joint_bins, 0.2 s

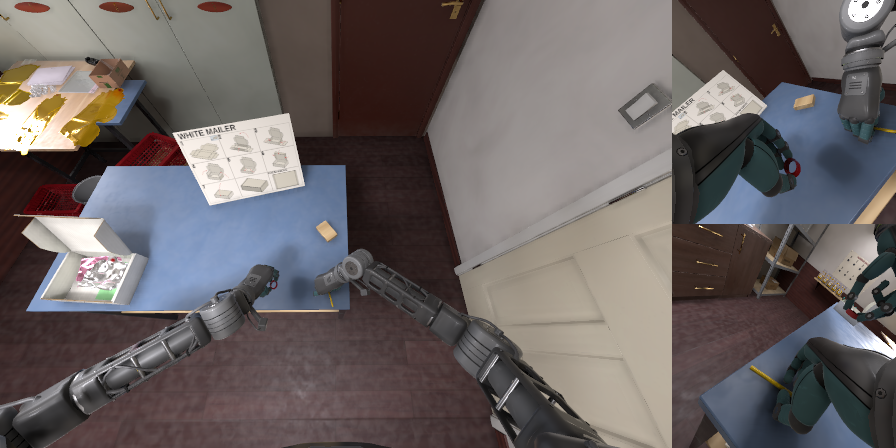R joints 25 18 -62 79 66 -60 -69, 364 29 777, 0 0 -100, -30 95 0, 4, tips 17 33 106, 18 61 107, 6 44 74, -10 41 66. L joints -2 61 -44 130 5 -53 56, 366 205 902, 5 0 -100, -96 26 -5, 17, tips 15 -28 124, 24 -64 126, 6 -57 125, -10 -43 57. Torso joints 478. Base. Head 0 64. Camera 222 0 1621, 44 0 -90, 0 -100 0

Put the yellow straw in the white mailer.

128 128 128 128 128 128 128 11 128 128 128 128 128 128 128 128 128 128 128 128 128 128 128 128 128 128 128 7 128 128 128 128 128 128 128 128 128 128 128 128 128 128 128 128 128 128
